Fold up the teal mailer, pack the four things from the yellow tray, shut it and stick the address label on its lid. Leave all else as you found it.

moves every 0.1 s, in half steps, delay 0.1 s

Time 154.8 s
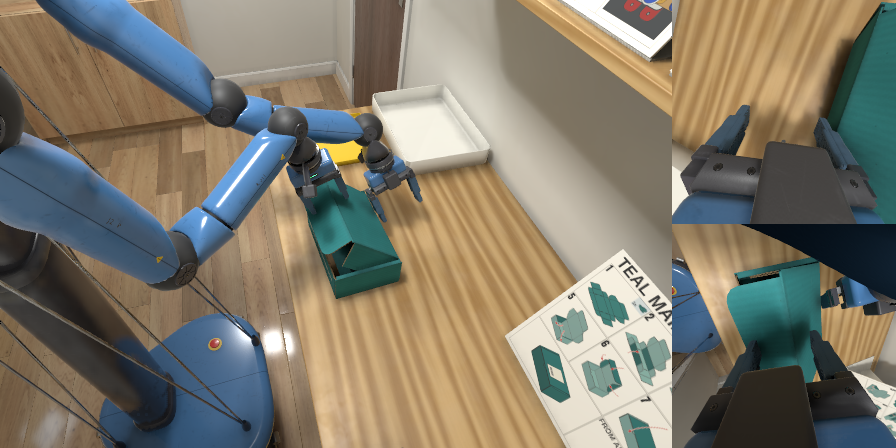C549 R494675419529595509591470528067e429639353 L540698435540588475412529462093e441622441

R502530501497500508500
R504530501498500506495
R504528501503500490500
R503526500507500473494
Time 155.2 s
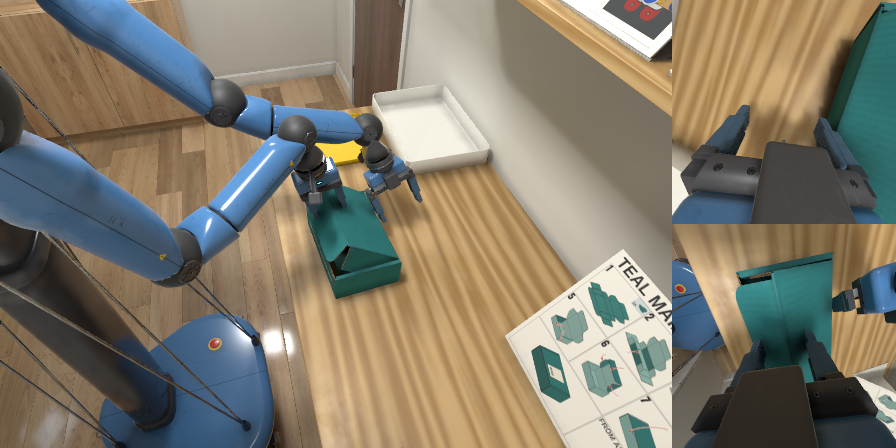C549 R495681420525596508592474528058e431638354 L540698435540588475412529462093e440622441

R503522500510500465496
R503518500511500464496
R503516500510500465497
R503516500509500470500
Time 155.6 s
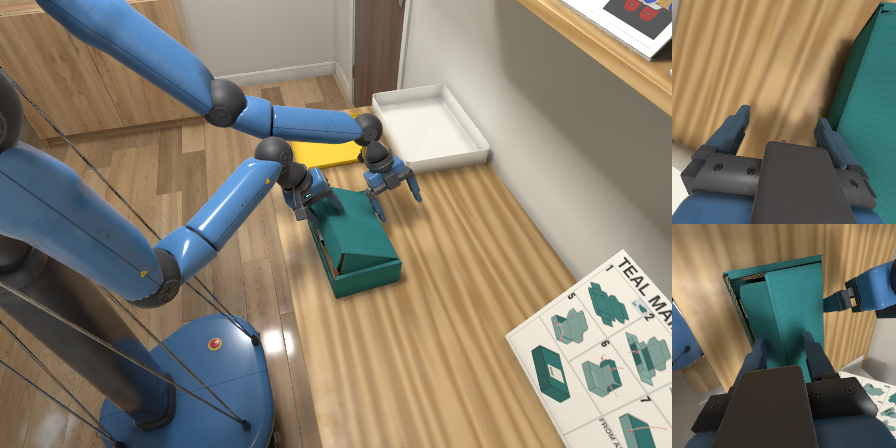C549 R495686420548587515583450525053e423641346 L540698435540588475412529462093e440622441

R502514501506500477500
R500514500505500484500
R498514499504500488500
R498512499502500494512
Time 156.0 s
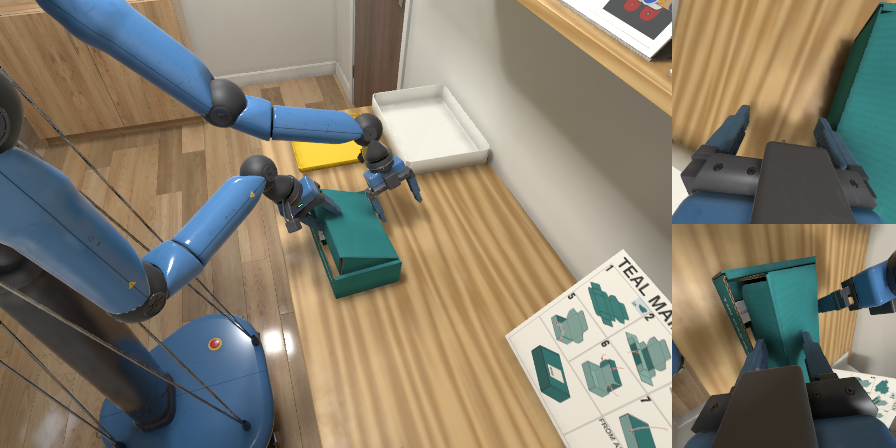C549 R494689419560578518575438523050e418643341 L540698435540588475412529462093e440622441

R498506499498502506500
R496500499494500518500
R493498500492500524500
R493498500493500527500
